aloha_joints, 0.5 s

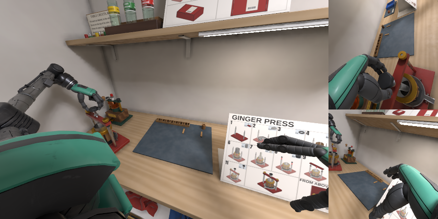R joints 66 65 -61 131 106 -29 -3, 375 1 272, -4 64 -77, 49 68 54, 96, tips 15 -12 123, 21 106 124, 4 106 125, -13 107 122, -28 104 102. L joints 91 110 -69 53 117 -101 -79, 180 728 263, -1 0 -100, -87 49 1, 43, tips 15 -18 124, 24 -75 125, 6 -75 125, -10 -43 56, -22 -41 51. Torso joints 294. Base. Head 46 26. Camera 99 66 526, 59 64 -48, 71 -70 -5
[1.585, 1.924, -1.201, 0.919, 2.044, -1.764, -1.381, 0.44, 0.015, -0.018, 0.124, 0.024, -0.075, 0.125, 0.006, -0.075, 0.125, -0.010, -0.043, 0.056, -0.022, -0.041, 0.051, 1.145, 1.129, -1.057, 2.285, 1.856, -0.506, -0.053, 1.00, 0.015, -0.012, 0.123, 0.021, 0.106, 0.124, 0.004, 0.106, 0.125, -0.013, 0.107, 0.122, -0.028, 0.104, 0.102, 0.294, 0.000, 0.000, 0.000, 0.799, 0.452]

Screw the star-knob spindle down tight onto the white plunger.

[1.538, 2.291, -1.285, 1.530, 1.849, -1.171, -0.360, 0.53, 0.016, -0.013, 0.124, 0.024, -0.079, 0.125, 0.006, -0.079, 0.126, -0.010, -0.040, 0.064, -0.022, -0.040, 0.055, 1.149, 1.128, -1.056, 2.285, 1.855, -0.509, -0.047, 1.00, 0.015, -0.012, 0.123, 0.021, 0.106, 0.124, 0.004, 0.106, 0.125, -0.013, 0.107, 0.122, -0.028, 0.104, 0.102, 0.292, 0.000, 0.000, 0.000, 0.797, 0.450]
